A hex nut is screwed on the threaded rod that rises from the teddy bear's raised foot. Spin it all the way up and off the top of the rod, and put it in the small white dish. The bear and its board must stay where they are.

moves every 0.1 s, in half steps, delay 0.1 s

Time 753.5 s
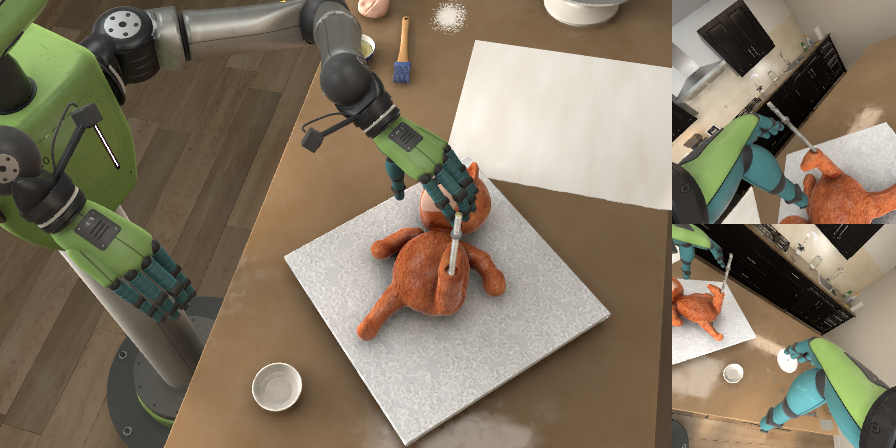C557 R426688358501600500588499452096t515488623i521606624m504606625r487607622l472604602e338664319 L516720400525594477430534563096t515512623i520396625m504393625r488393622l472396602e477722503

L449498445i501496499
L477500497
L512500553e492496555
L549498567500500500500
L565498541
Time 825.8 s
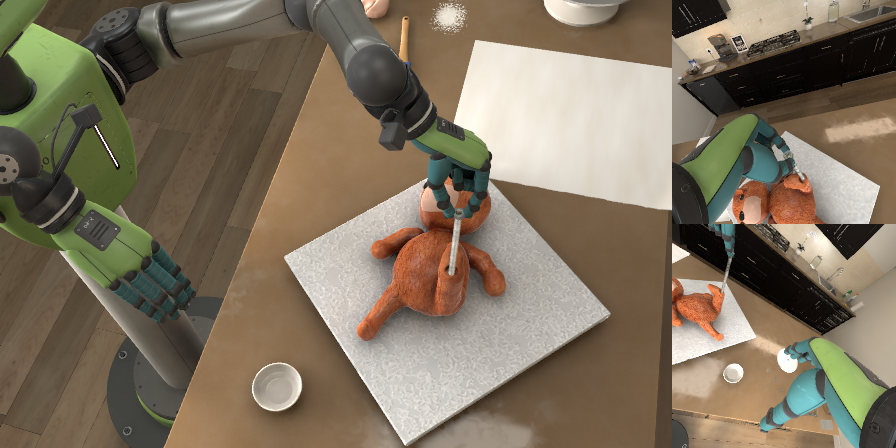C557 R426688358501600500588499452096t515488623i521606624m504606625r487607622l472604602e338664319 L525702387502594466400500493001t515464624i516441626m506456566r490459558l479460553e475690478

L497498498500410500500m500499497r499499499l500499499e472476406
L500498497498410499500e464480395
L500496497500412497500
L500494497501428498500i503516494r500499499
L500494500500462500500
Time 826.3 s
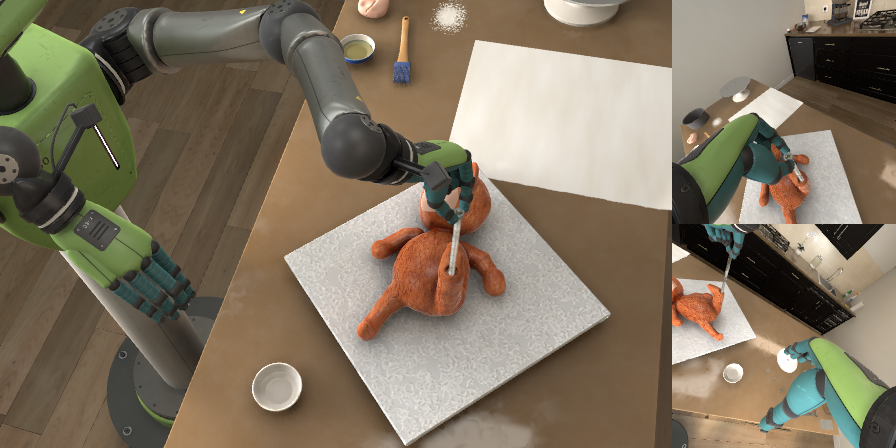C557 R426688358501600500588499452096t515488623i521606624m504606625r487607622l472604602e338664319 L525702387528594479440500420003t514466625i516443625m507455563r490458557l478459551e467684452

L502492501
hold
Lt506480494
hold
hold
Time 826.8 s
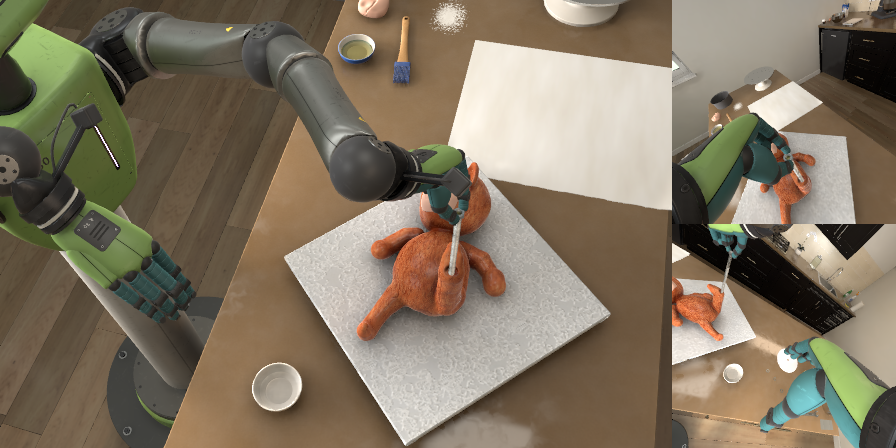C557 R426688358501600500588499452096t515488623i521606624m504606625r487607622l472604602e338664319 L525702386530594485454500411003t512466625i517443626m507455562r490458556l478459551e463683444

L502498501
L502500501t505485495i501511496
Lt501495499i500504499
L503500502t499500500i500499500
Lt499501500
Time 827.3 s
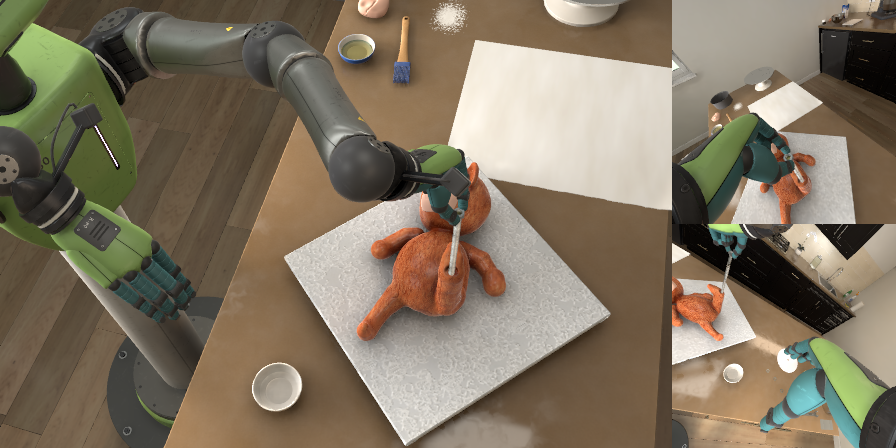C557 R426688358501600500588499452096t515488623i521606624m504606625r487607622l472604602e338664319 L524702387531594485454500411004t513467625i516443626m507455562r490458556l478459551e463683444

Lt500501500i500498500
Lt501501499i500497500
Lt501504499i499494500m500500502r500501501l500501501
Lt502503499r500503503l500501504
Lt502501500m500501505r500501506l500501503
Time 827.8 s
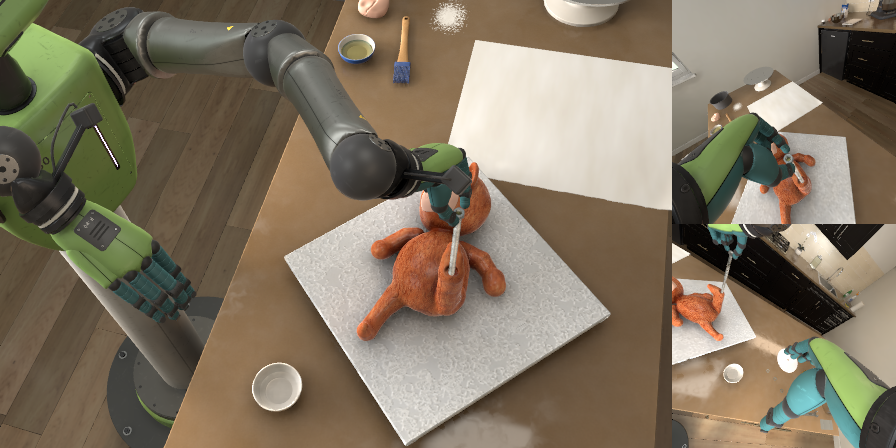C557 R426688358501600500588499452096t515488623i521606624m504606625r487607622l472604602e338664319 L525702387531594484454500411010t513471625i516439626m507455563r490458556l478459551e463683445

Lm500502508r500501505l501501506
L500500500500506500500t501498500m500501505l501501504
L502502501500536500500m500499504r500500502l501501504
L502502504502566501500m500500502r500500502
L502502507502584501500m500500502r500500502e544508612
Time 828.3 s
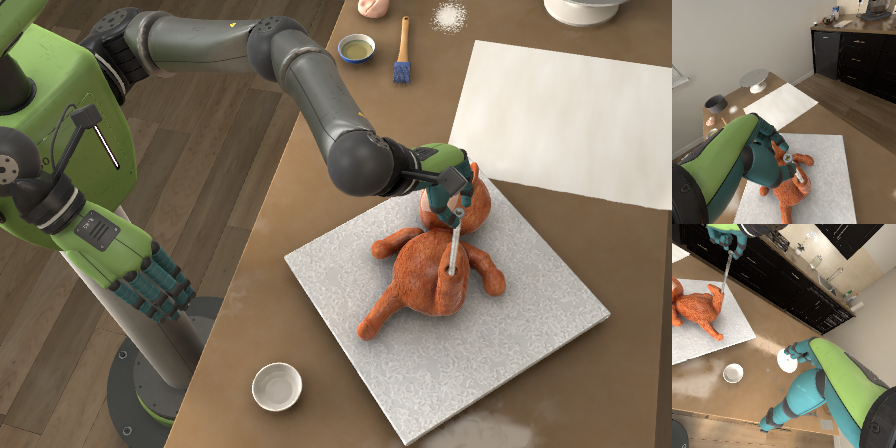C557 R426688357501600500588499452096t515488623i521606624m504606625r487607622l472604602e338664319 L525702386529594481444500417011t515472625i515436626m507456571r490460563l479461558e466684450

L502502501500592503500m500500502r500500502e537512611
L503500502500594503500e529522602
L504500501499594502500e523530587
L504500501499594502500r500500501e518534570
L506500499500594500500e513534548
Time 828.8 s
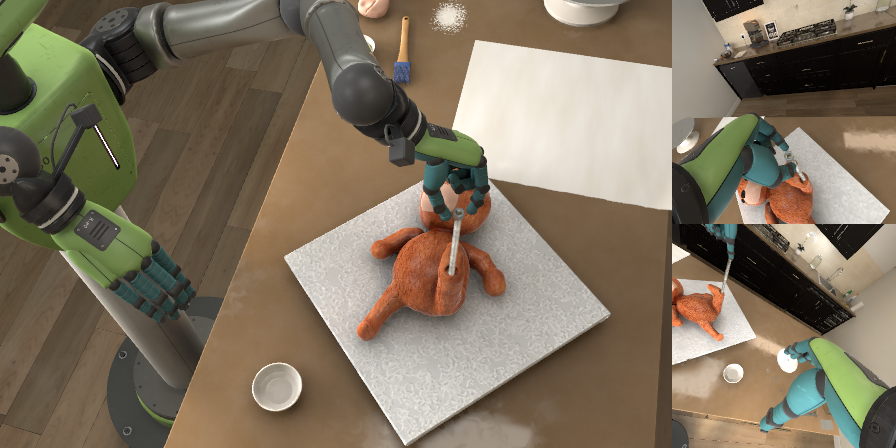C557 R426688358501600500588499452096t515488623i521606624m504606625r487607622l472604602e338664319 L525702387505594467401500485011t515471625i515436626m507456574r490460565l479461560e475688476

L507500498500594500500e509532525
L507498498499594502500e505526497
L507498495499590502500
L507498495499584502500t500499500i500501500
L504500495498564499500t500495500i500506500
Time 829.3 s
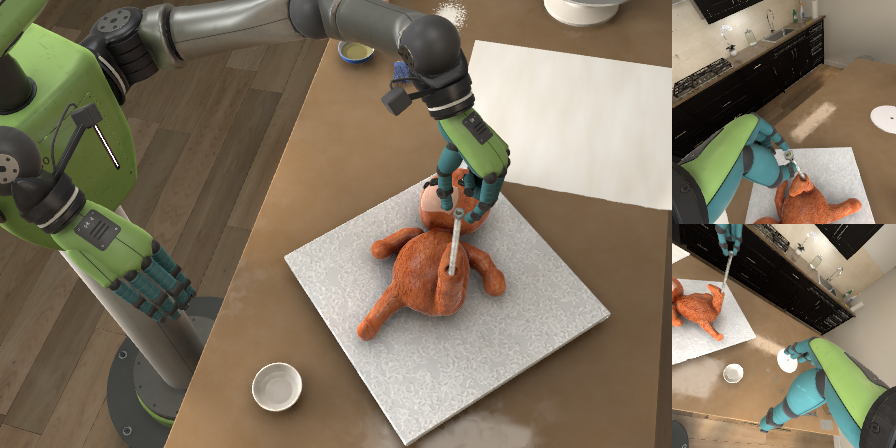C557 R426688358501600500588499452096t515488623i521606624m504606625r487607622l472604602e338664319 L525702387477594475424499565011t515471625i515436626m507456574r490460566l479461560e477695479

L501502498498530499500t500495500
Lt500495500i501506500
Lt500495500i500502500
L500500500t500495500i500502499
Lt500496498i501508497
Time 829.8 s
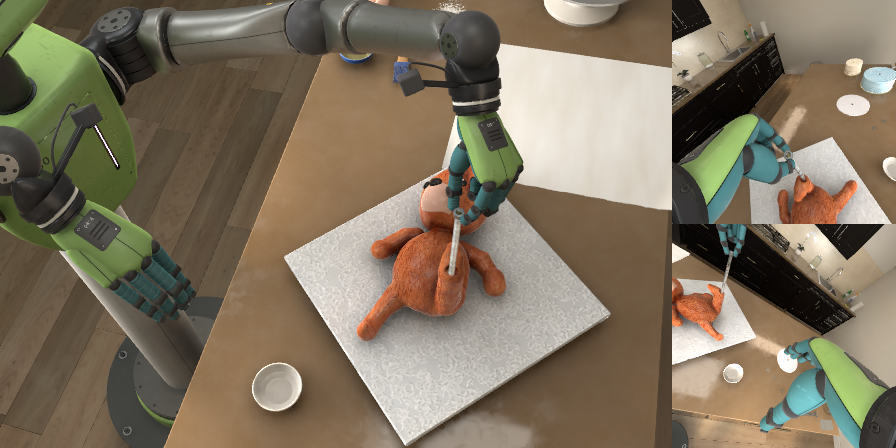C557 R426688358501600500588499452096t515488623i521606624m504606625r487607622l472604602e338664319 L526702387471594481446500584004t515466625i516439627m507456574r490460566l479461560e476695471

Lt501490496i502515495m500501498r500500498l500499498
Lt502484494i504521493m500500497r500500497l501500497
L499500502500476500500t502483494m500500497r500500497l501500497
L496500505500442500500i503519493m500500497r500500497l501500497
L493500505498420499500m500500497r500500497e505494565
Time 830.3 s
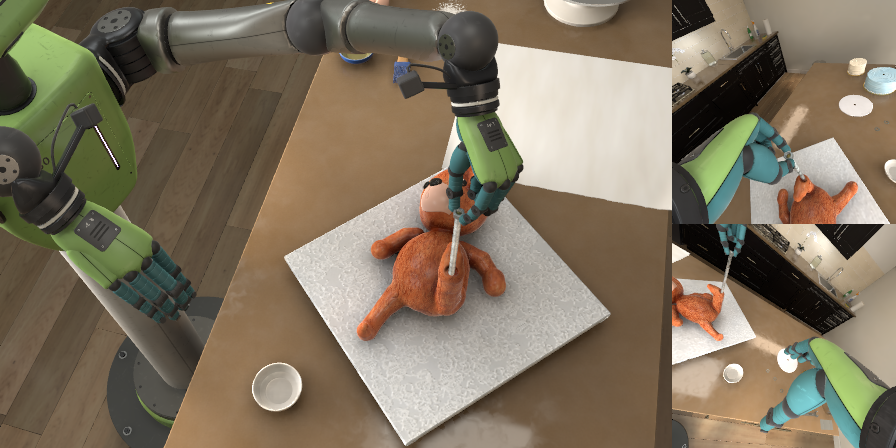C557 R426688357501600500588499452096t515488623i521606624m504606625r487607622l472604602e338664319 L526702387473594480440500580002t515465624i518442626m507456571r490460563l479461557e476695473

L492500504498410499500m500500497r500500497l500500498
L492500504500406500500t503483494m500500497r500500497l500500498
L493502502500408500500
L494500501500408500500m500500497r500499498l500499498e488464460
L494500498500406500500e483462438
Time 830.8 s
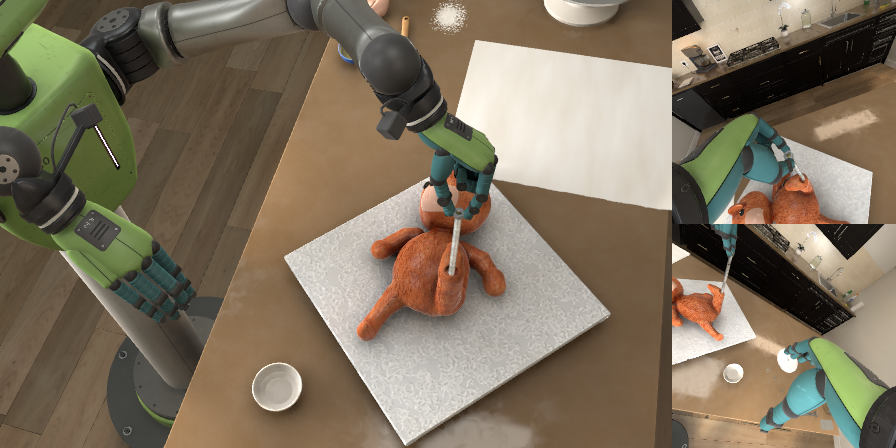C557 R426688358501600500588499452096t515488623i521606624m504606625r487607622l472604602e338664319 L525702387496594466401500511001t515465624i516441626m507456566r490460559l479461553e476691481

L496500499500406500500e478468419
L497498498501406498500m500499498r500499499l500499499e470474402
L498498496501410498500e462480391
L498496496501410498500
L500496497500428500500i503516494r499499499l500499499
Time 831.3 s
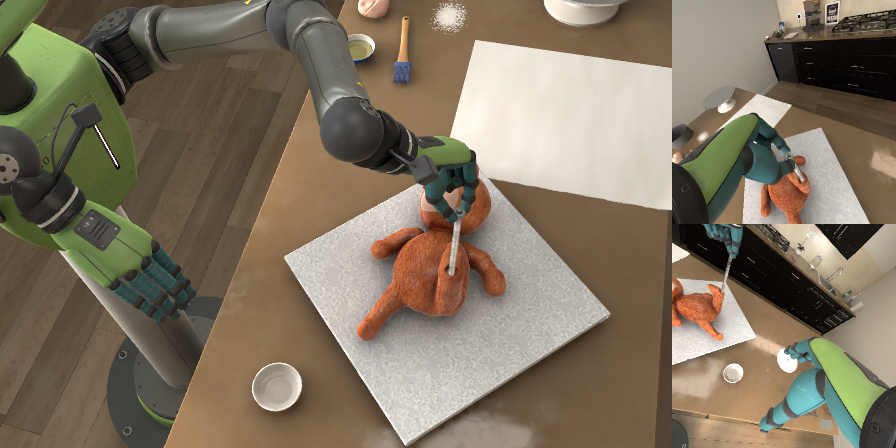C557 R426688358501600500588499452096t515488623i521606624m504606625r487607622l472604602e338664319 L525702387524594475427500431003t515466624i516443626m507455563r490459557l478459552e469683459

L501496498500460500500
L500496500
Lt503481493r500499499
hold
hold
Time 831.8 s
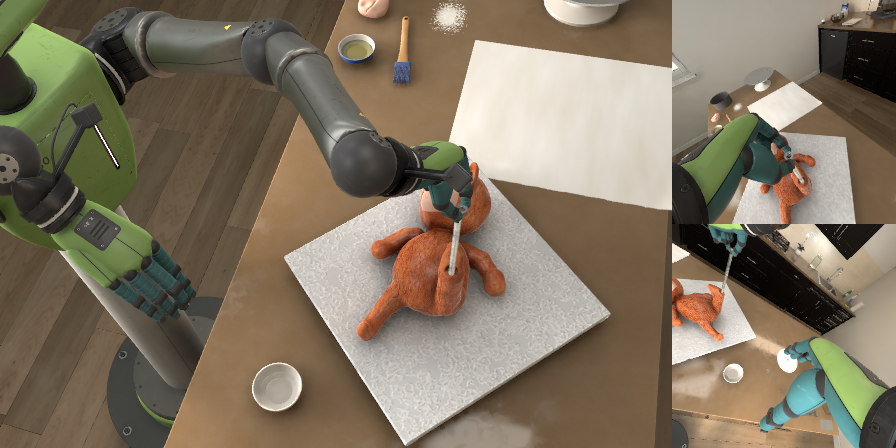C557 R426688358501600500588499452096t515488623i521606624m504606625r487607622l472604602e338664319 L525701387530594484454500411002t515466624i518442626m507455563r490458556l478458551e462682444

L498500499t504482494i501517493r500499500
hold
L500498500
L500494500
hold
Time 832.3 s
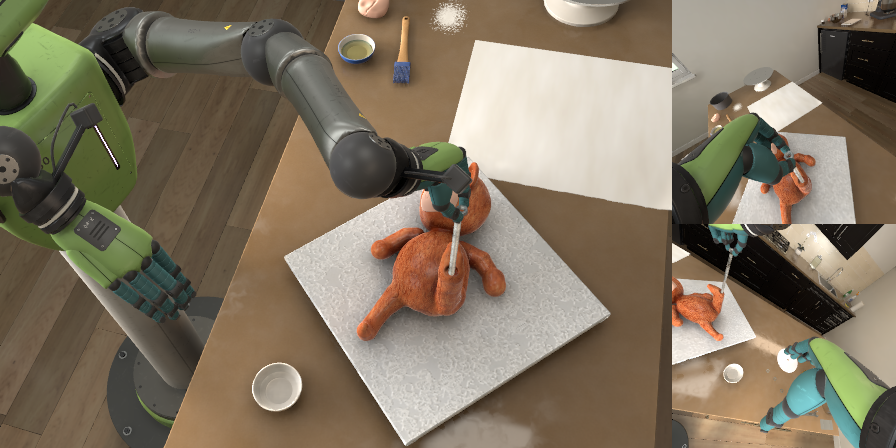C557 R426688358501600500588499452096t515488623i521606624m504606625r487607622l472604602e338664319 L525701387530594484454500411002t517465624i516442626m507455563r490457556l478458551e462682444

hold
hold
L500488500
L499474502
L490462503503508500500t500483494
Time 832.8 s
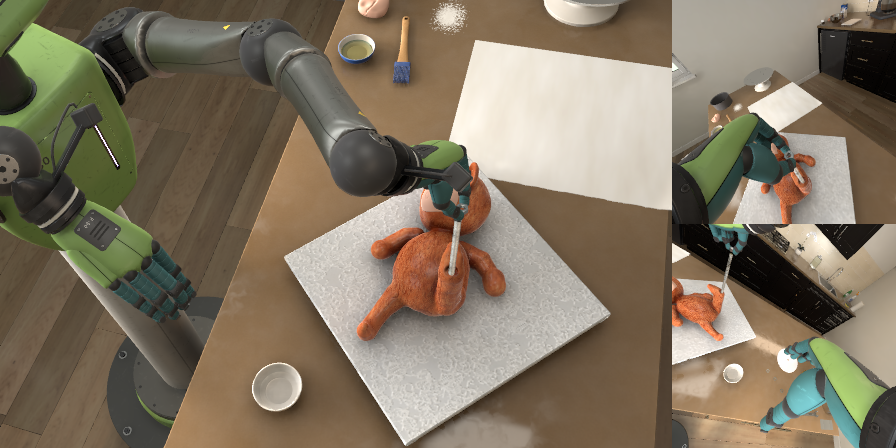C557 R426688358501600500588499452096t515488623i521606624m504606625r487607622l472604602e338664319 L525699387530594484454500411002t517465624i516442626m507455563r490457556l478458551e462682444

L479460504504518501500
L457476509504528501500e517468562
L433498513507534501500e524466585
L425524517509536502500e520470587
L426546513508536503500e511470580
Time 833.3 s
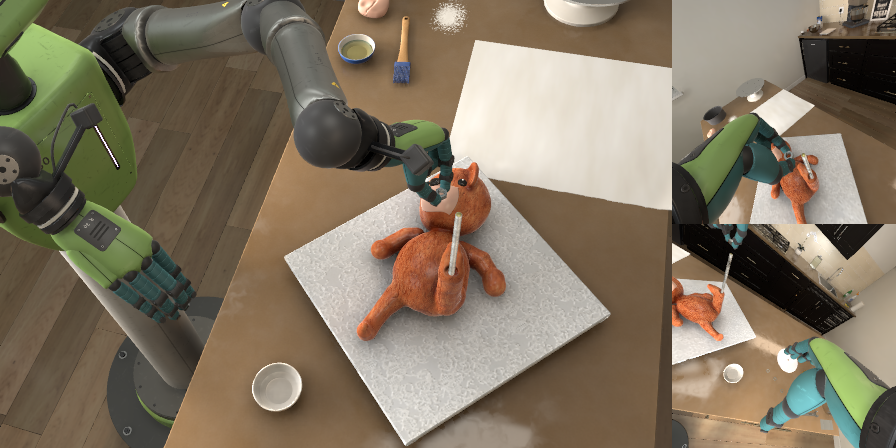C557 R426688358501600500588499452096t515488623i521606624m504606625r487607622l472604602e338664319 L516692388528595482438504422002t516465624i516442626m507455563r490457556l478458551e464675455

L433562511509536505500e508478567
L437566509509538505500e512498553
L442570505508538503500e516514544
L446574503508538503500
L450574499508538503500
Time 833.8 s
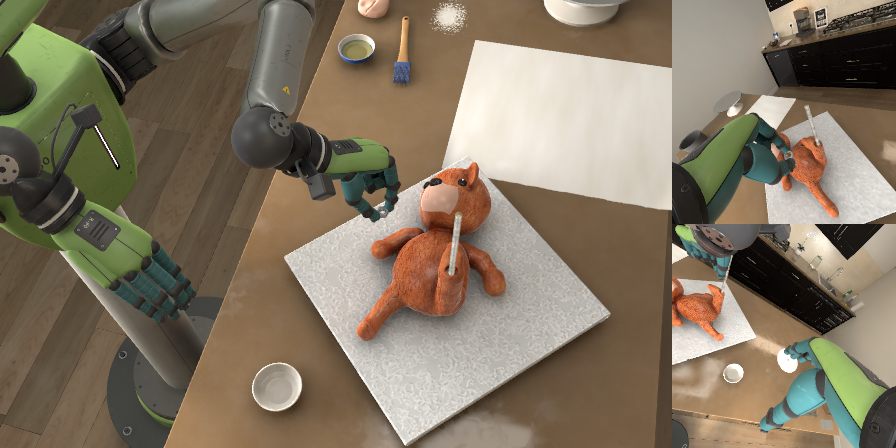C557 R426688358501600500588499452096t515488623i521606624m504606625r487607622l472604602e338664319 L497707391520596481414508449002t516465624i516442626m507455563r490457556l478458551e467672472

L451572494508536503500
L453574491509536502500
L455576490509538502500e511524506
L456576485509538502500e510522500
L456574481508536503500e509526495
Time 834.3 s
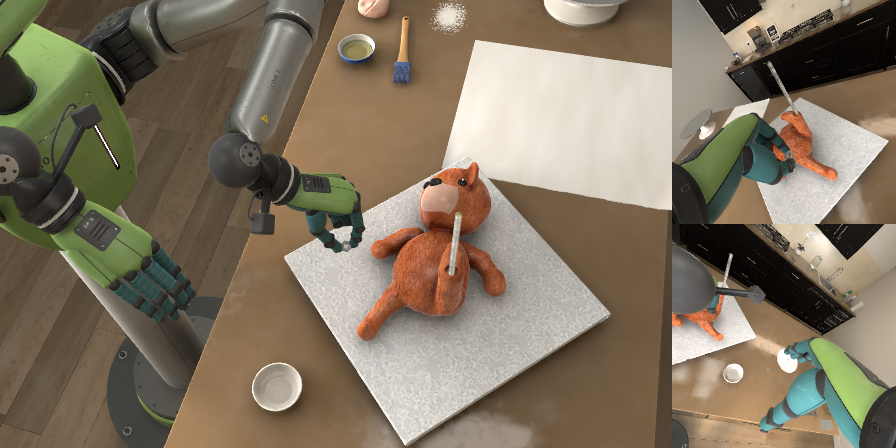C557 R426688358501600500588499452096t515488623i521606624m504606625r487607622l472604602e338664319 L484728389513598483402510483002t516465624i516442626m507455563r490457556l478458551e472679477

L455576477508538503500
L455572472509538502500
L455566464507536501500
L457562458507536501500
L456560452507538501500e498522460
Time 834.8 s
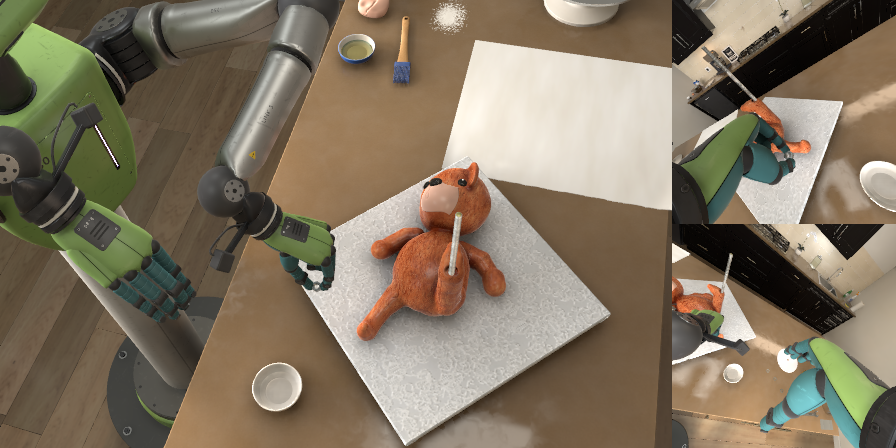C557 R426688358501600500588499452096t515488623i521606624m504606625r487607622l472604602e338664319 L471748382507599488402509518002t516465624i516442626m507455563r490457556l478458551e474687472

L455556447508538503500e496522453
L455550441506536502500e493524451
L456548440507536501500t500483494e490526449
L458548437507538501500e488526447
L462552439507538501500e488530450
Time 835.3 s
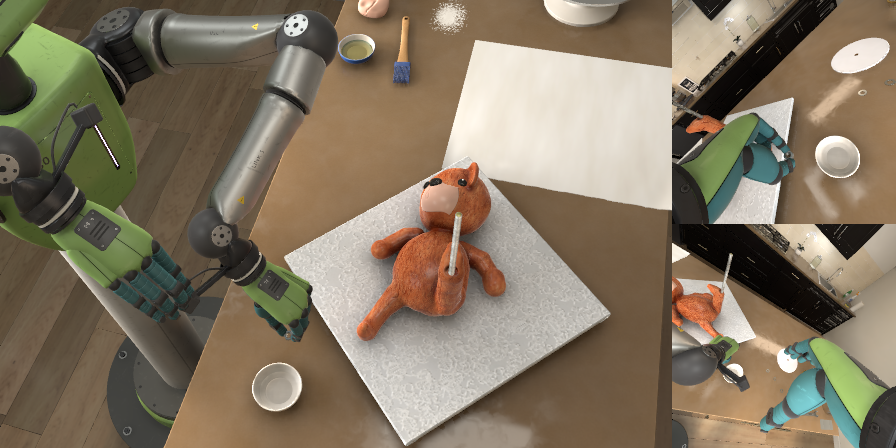C557 R426688358501600500588499452096t515488623i521606624m504606625r487607622l472604602e338664319 L459763367502600494414505551002t516465624i516442626m507455563r490457556l478458551e472694459

L472554455506532502500e491532463
L482554468504528501500e496532476
L491546483503522500500e499528489
L498538493502516501500e502520497
L498522499502510501500e502512501
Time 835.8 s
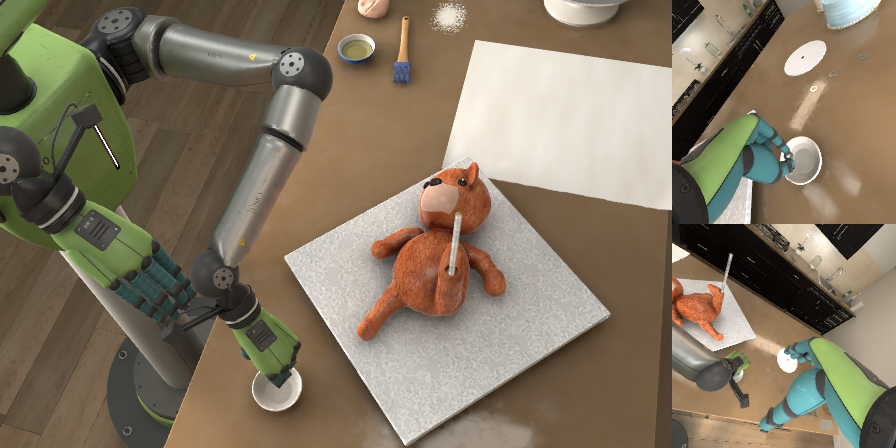C557 R426688358501600500588499452096t515488623i521606624m504606625r487607622l472604602e338664319 L452777356501600500433501574002t515465624i516442626m507455563r490457556l478458551e470702449

L500508500e502504501
hold
hold
hold
L500504500
L498508499
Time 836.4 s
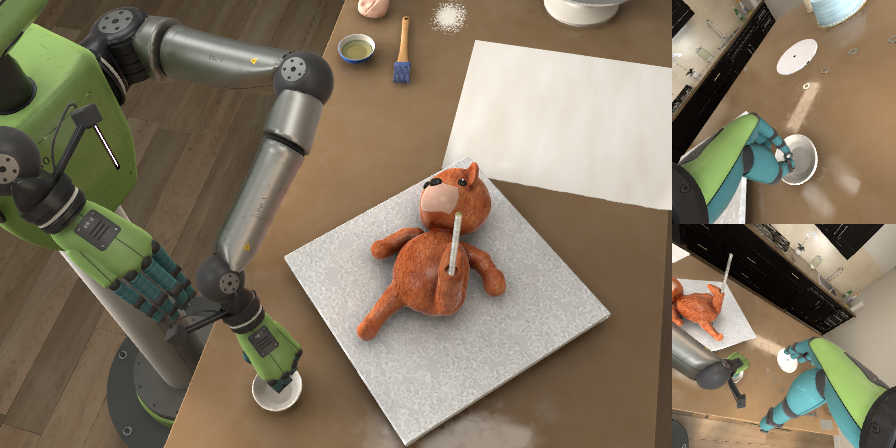C557 R426688358501600500588499452096t515488623i521606624m504606625r487607622l472604602e338664319 L452780356500600500436500577002t515465624i516442626m507455563r490457556l478458551e471703449

L498510499
L498510499
L500510500
L500510500
L498510499
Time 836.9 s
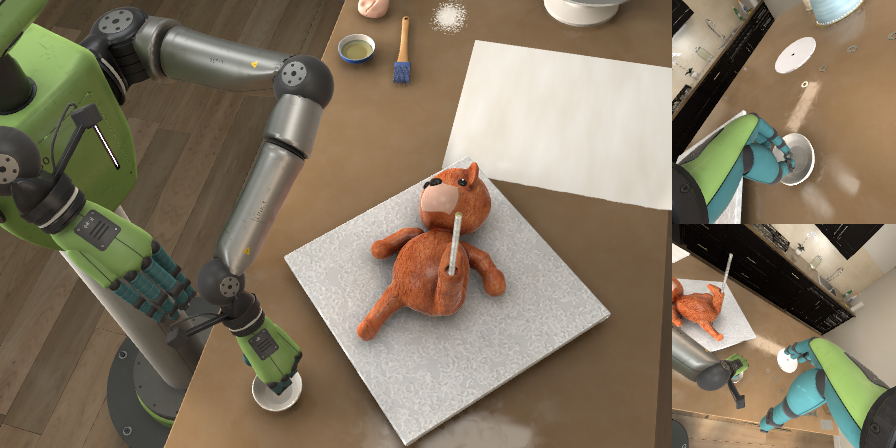C557 R426688358501600500588499452096t515488623i521606624m504606625r487607622l472604602e338664319 L452782356500600500436500577002t515465624i516442626m507455563r490457556l478458551e470705449

L498510499
L500510500
L500510500
L500510500
L500508500
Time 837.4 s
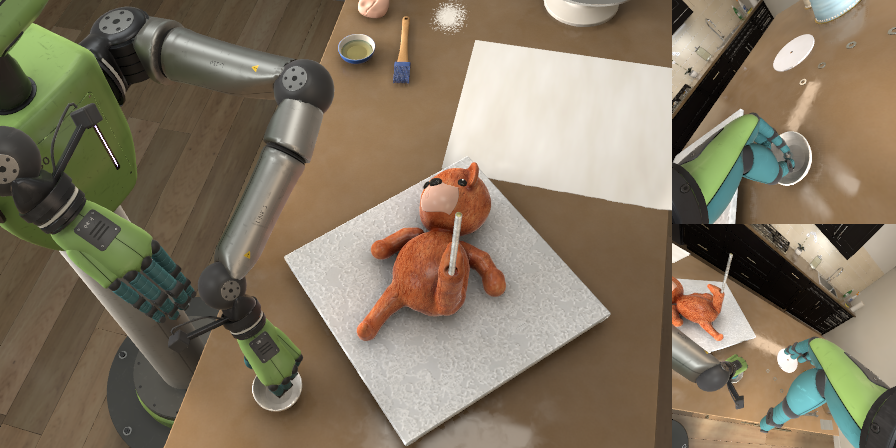C557 R426688358501600500588499452096t515488623i521606624m504606625r487607622l472604602e338664319 L452785356500600500436500577002t515465624i516442626m507455563r490457556l478458551e470707448

L500506500
L500504500
L500504500
L500506500
L500506500
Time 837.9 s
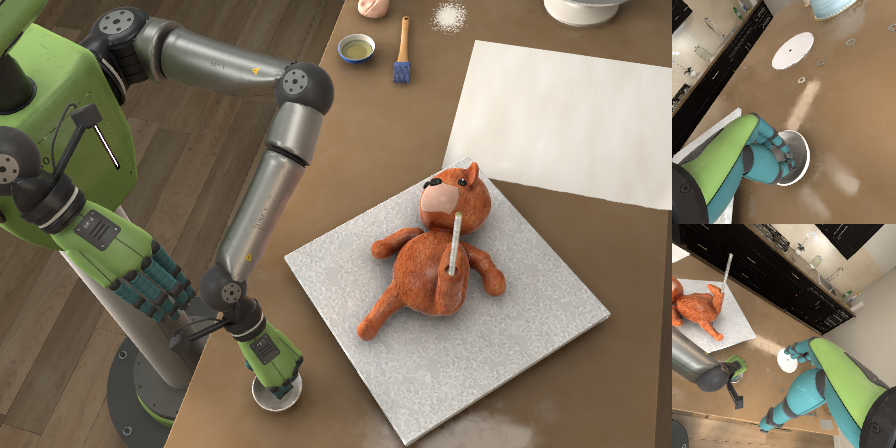C557 R426688358501600500588499452096t515488623i521606624m504606625r487607622l472604602e338664319 L452787356500600500436500577002t515465624i516442626m507455563r490457556l478458551e470708448

L500506500
L500506500
L500506500
L500506500
L500500500
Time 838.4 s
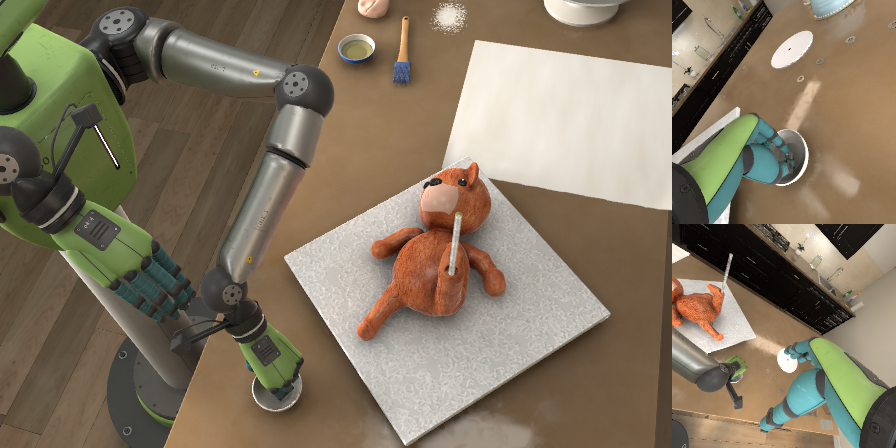C557 R426688358501600500588499452096t515488623i521606624m504606625r487607622l472604602e338664319 L452788355500600500436500577002t515465624i516442626m507455563r490457556l478458551e470709448

hold
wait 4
Lt502489497i502510497
Lt500498500i500502500
Lt500501500i500499500
Lt500501500i500499500
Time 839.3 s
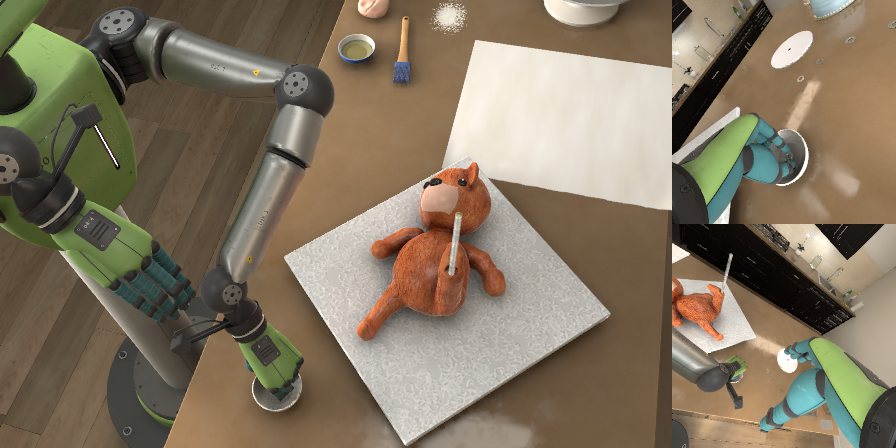C557 R426688358501600500588499452096t515488623i521606624m504606625r487607622l472604602e338664319 L452788355500600500436500577004t515467625i516441626m507455563r490457556l478458551e470709448

Lt500501499i500498499
Lt500502499i499497499
Lt500507500i499492500m500501503r500502502l500501502
Lt500505500m500502504r500503504l500501503
Li500496500m499501507r500502507l501502506
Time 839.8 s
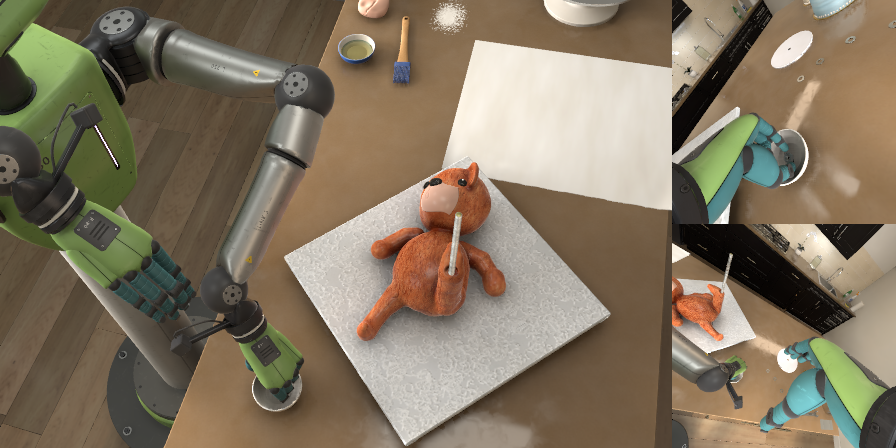C557 R426688358501600500588499452096t515488623i521606624m504606625r487607622l472604602e338664319 L452788356500600500436500577012t515472624i515435625m507456565r490458557l478459552e470709448

Ll500501504
L500492500m500500503r500501503l500500502
L499470502m500500502r500500502l500500502
L501444506t501503500i500498500m500500502r500500502
L499418514m500500502r500500502e504448524
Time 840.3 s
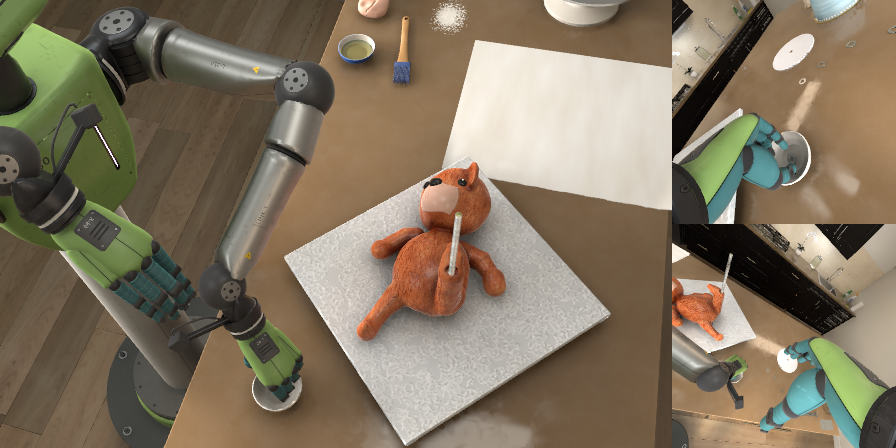C557 R426688358501600500588499452096t515488623i521606624m504606625r487607622l472604602e338664319 L452784356500600500436500577014t515473624i515432625m506457571r490460564l478460557e471708448

L499406524t500505500i500496500m500500502l500500501e505438535
L498402542t500506500i500494500m500500502r500500501e508436547
L496414553e508446557
L496434560l501501501e508458560
L497452562e508468560
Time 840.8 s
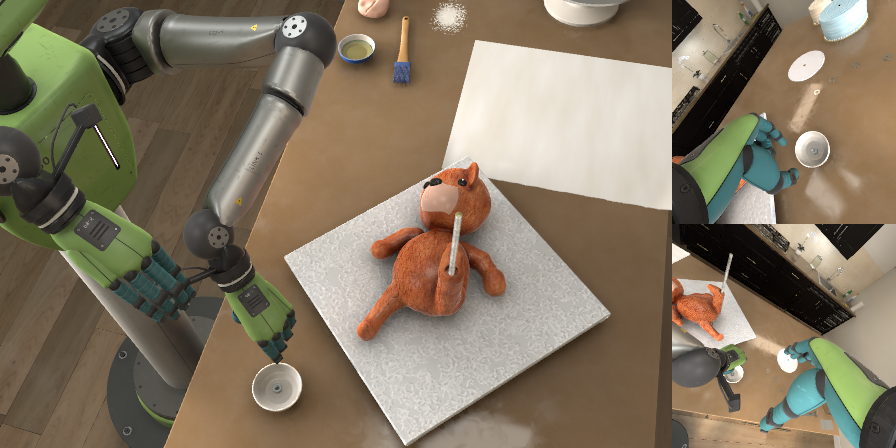C557 R426688358501600500588499452096t515488623i521606624m504606625r487607622l472604602e338664319 L451760366501600500436501577025t515481624i515425625m506457574r490460566l478460559e472693459

L497468556
L498480542
L498492522
hold
L500500500
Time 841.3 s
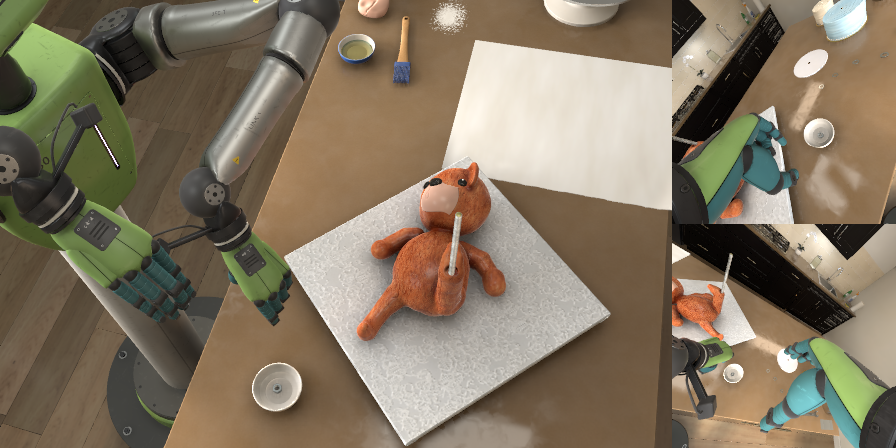C557 R426688358501600500588499452096t515488623i521606624m504606625r487607622l472604602e338664319 L450753377501600500436500577026t515481624i515425625m506457574r490460566l479461559e474688471

hold
hold
hold
hold
hold
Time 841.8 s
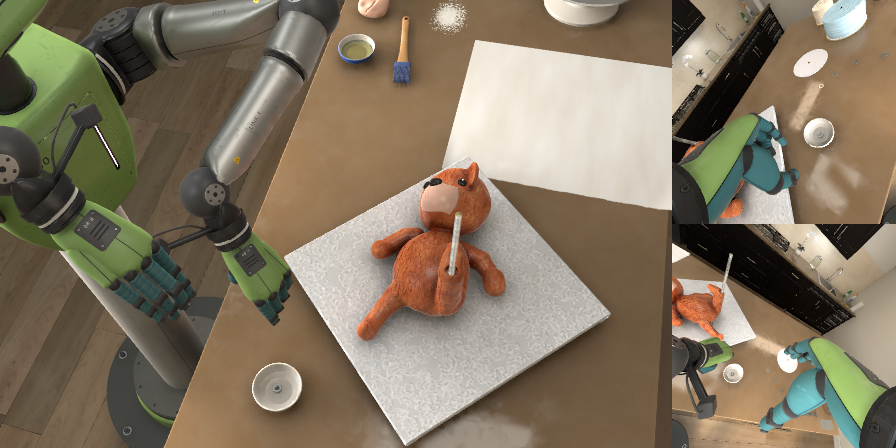C557 R426688358501600500588499452096t515488623i521606624m504606625r487607622l472604602e338664319 L450753377500600500436500577026t515481624i515425625m506457574r490460566l479461559e474688471

hold
hold
hold
hold
hold
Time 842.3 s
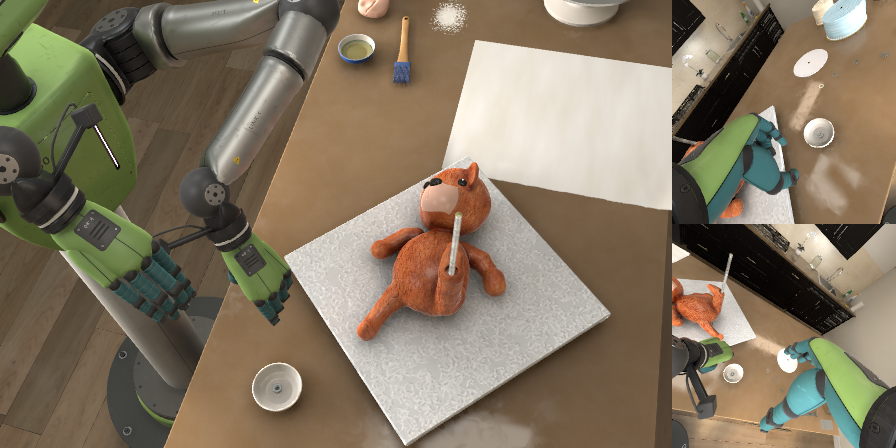C557 R426688358501600500588499452096t515488623i521606624m504606625r487607622l472604602e338664319 L450753377500600500436500577026t515481624i515425625m506457574r490460566l479461559e474688471

done
